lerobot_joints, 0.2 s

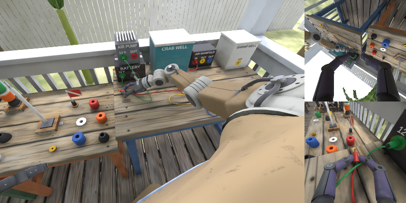R joints 42 27 -6 40 -57 -5 98, 606 -309 843, 67 55 -50, 63 -78 -1, 8, tips 0 -10 145, 0 14 146. L joints 81 54 -67 145 -55 -8 65, 315 82 1056, 25 -73 -63, 48 66 -57, 27, tips 0 22 146, 0 -21 146. Torso joints 511. Base. Head -42 48. Camera 80 -53 1379, 49 -45 -74, -67 -74 0
{"right_j1.pos": 41.6, "right_j2.pos": 27.1, "right_j3.pos": -6.0, "right_j4.pos": 39.6, "right_j5.pos": -56.9, "right_j6.pos": -5.4, "right_j7.pos": 97.9, "right_grip.pos": 6, "right_thumb_x.pos": 0.0, "right_thumb_y.pos": -10.4, "right_thumb_z.pos": 144.9, "right_index_x.pos": 0.0, "right_index_y.pos": 13.7, "right_index_z.pos": 146.4, "left_j1.pos": 80.9, "left_j2.pos": 53.6, "left_j3.pos": -67.0, "left_j4.pos": 144.6, "left_j5.pos": -55.2, "left_j6.pos": -8.3, "left_j7.pos": 65.4, "left_grip.pos": 21, "left_thumb_x.pos": 0.0, "left_thumb_y.pos": 21.9, "left_thumb_z.pos": 146.0, "left_index_x.pos": 0.0, "left_index_y.pos": -21.5, "left_index_z.pos": 146.4, "t1.pos": 511.1, "forward.pos": 0.0, "left.pos": 0.0, "turn_left.pos": 0.0, "pan.pos": -42.1, "tilt.pos": 47.9}

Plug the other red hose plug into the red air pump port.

{"right_j1.pos": 30.1, "right_j2.pos": 25.2, "right_j3.pos": 2.3, "right_j4.pos": 62.8, "right_j5.pos": -55.1, "right_j6.pos": -15.5, "right_j7.pos": 109.7, "right_grip.pos": 0, "right_thumb_x.pos": 0.0, "right_thumb_y.pos": 13.6, "right_thumb_z.pos": 130.9, "right_index_x.pos": 0.0, "right_index_y.pos": -25.3, "right_index_z.pos": 122.3, "left_j1.pos": 80.9, "left_j2.pos": 53.7, "left_j3.pos": -67.0, "left_j4.pos": 144.6, "left_j5.pos": -55.2, "left_j6.pos": -8.4, "left_j7.pos": 65.4, "left_grip.pos": 22, "left_thumb_x.pos": 0.0, "left_thumb_y.pos": 22.2, "left_thumb_z.pos": 145.6, "left_index_x.pos": 0.0, "left_index_y.pos": -21.8, "left_index_z.pos": 146.4, "t1.pos": 511.1, "forward.pos": 0.2, "left.pos": 0.0, "turn_left.pos": 0.0, "pan.pos": -42.1, "tilt.pos": 47.9}
